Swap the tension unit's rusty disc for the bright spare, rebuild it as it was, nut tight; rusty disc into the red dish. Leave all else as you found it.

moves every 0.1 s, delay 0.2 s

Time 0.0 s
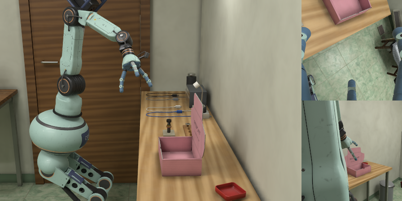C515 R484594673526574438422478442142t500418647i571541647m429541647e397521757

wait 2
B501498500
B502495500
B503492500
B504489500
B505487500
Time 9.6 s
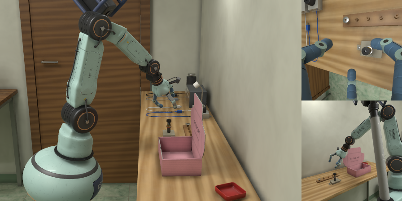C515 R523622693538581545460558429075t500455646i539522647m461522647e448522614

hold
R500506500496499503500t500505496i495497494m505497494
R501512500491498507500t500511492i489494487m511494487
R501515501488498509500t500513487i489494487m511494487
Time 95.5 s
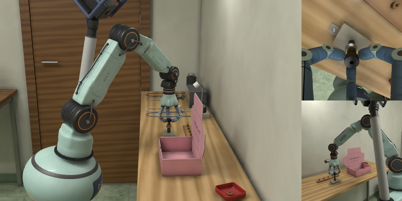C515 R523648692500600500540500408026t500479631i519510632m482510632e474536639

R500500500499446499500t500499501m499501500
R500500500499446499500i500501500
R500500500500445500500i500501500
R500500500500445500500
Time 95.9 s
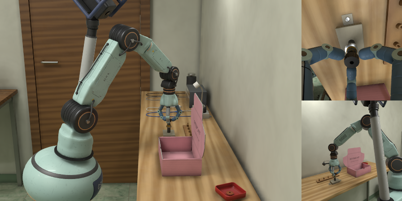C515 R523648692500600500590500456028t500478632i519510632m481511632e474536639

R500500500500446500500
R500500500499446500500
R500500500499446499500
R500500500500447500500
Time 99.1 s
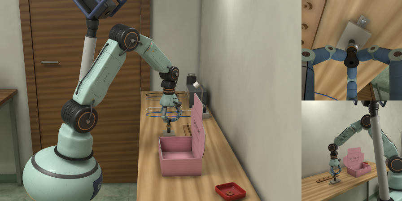C515 R523648692500600500402500519018t500483632i514508632m485509632e474536639

R500499500500554500500
R500499500500555500500
R500499500501555500500
R500499500501554500500
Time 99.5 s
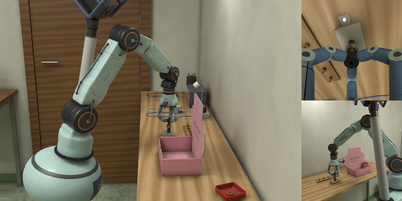C515 R523648692500600500456500590018t500483632i514508631m485509632e474536640

R500499499501553501500
R500499499500554501500
R500499500500554500500
R500499500500554500500
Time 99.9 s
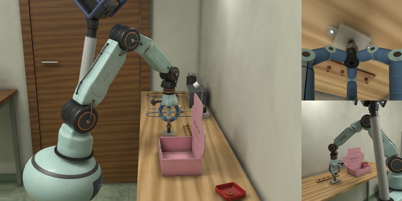C515 R523648692500600500535500594018t500483632i514509632m486509632e474536639

R500499499501554500500
R500500499501555500500
R500499499500554501500m508493494
R500499500500554501500
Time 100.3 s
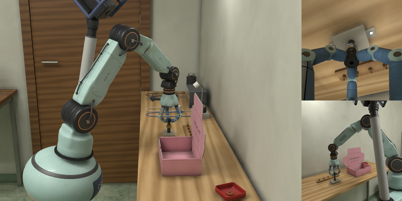C515 R523648692500600500588500548018t500483632i514509632m486509632e474536639

R499500500500554500500
R499500499501554500500
R499499499501554500500
R499499500500554500500
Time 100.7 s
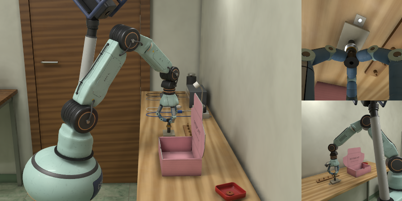C515 R523648692500600500595500468018t500483632i514509632m485508632e474536639

R499500500500555500500
R499500500501554500500
R499499500501553501500
R499499500500555501500
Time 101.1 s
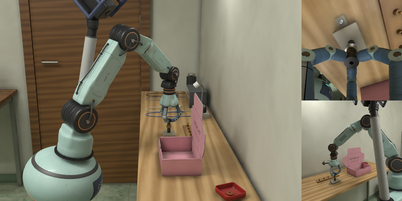C515 R523648692500600500542500409018t500483632i514508632m486508632e474536639

R500500500500555500500
R500500500500550500500
R500499500500531500500
hold
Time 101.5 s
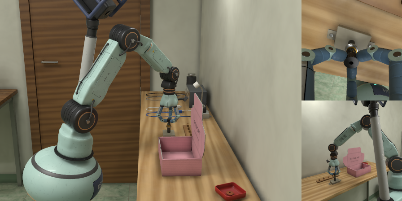C515 R523648692500600500464500407018t500483632i514508632m485508632e474536639

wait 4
R500499501
hold
hold
Rt500503498i496497497m504496497
Rt500501500i499500500m501500500
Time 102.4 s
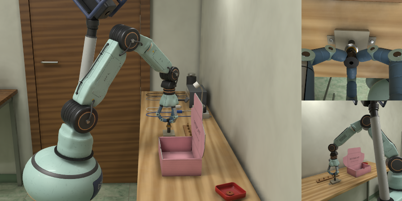C515 R523648692500600500456500410019t500483632i515509632m485509632e474536640

R500499501500499500500t500498500i502501500m498501500
R500499500500495500500t500496500i503502500m497502500
R500499500500476500500
R500500500500457500500
R500500500500448500500i502500500m498501500
R500500500500447500500t500499500i502500500
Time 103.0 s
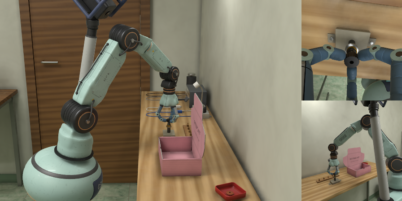C515 R523648692500600500480500402025t500479632i517511632m482510632e474536639

R500500500500446499500
R500501500499445499500t500499501
R500500500499445500500i501501501
R500500500500445500500
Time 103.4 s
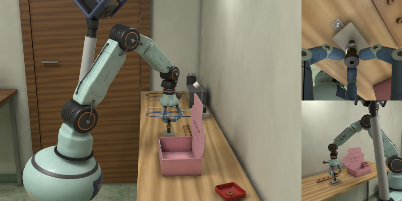C515 R523648692500600500564500423028t500478632i519511632m481511632e474536639

R500500500500446500500
R500500500500445500500
R500500500499445500500
R500500499499446499500
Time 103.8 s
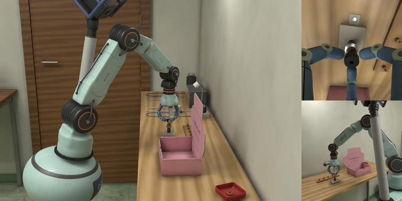C515 R523648692500600500600500495029t500478633i520511633m481511632e474536639

R500500500500447499500
R500500500500446500500
R500500500500446500500
R500500500499445500500
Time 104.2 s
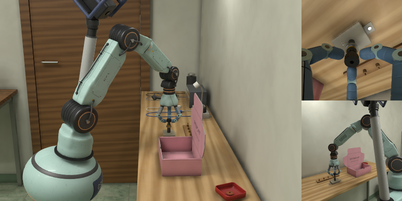C515 R523648692500600500579500562029t500478633i520511633m481511632e474536639

R500500500499447500500
R500500500500446500500
R500500500500446499500
R500500500500446499500
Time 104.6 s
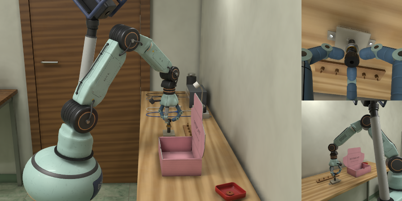C515 R523648692500600500508500600029t500478633i520511633m481511632e474536639

R500500500499446500500
R500500500499446500500
R500500500500445499500
R499500500500446499500
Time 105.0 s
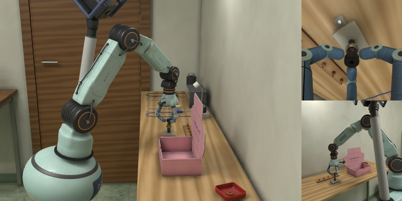C515 R523648692500600500433500574029t500478633i520511633m481511632e474536640

R500500500500446500500
R500500500500447500500
R500500500499447499500
R500500500499450499500
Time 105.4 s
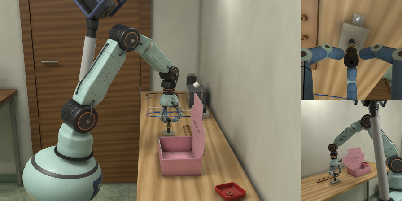C515 R523648692499600500400499501029t500478633i520511633m481511632e474536639

R500500500500469500500
R500500500500489500500
hold
hold
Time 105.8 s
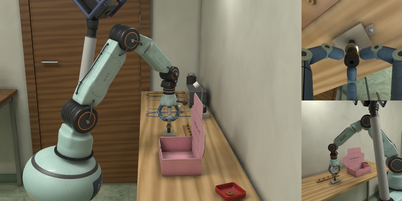C515 R523648692500600500416500446029t500478633i520511633m481511632e474536639

hold
hold
R500501500
hold
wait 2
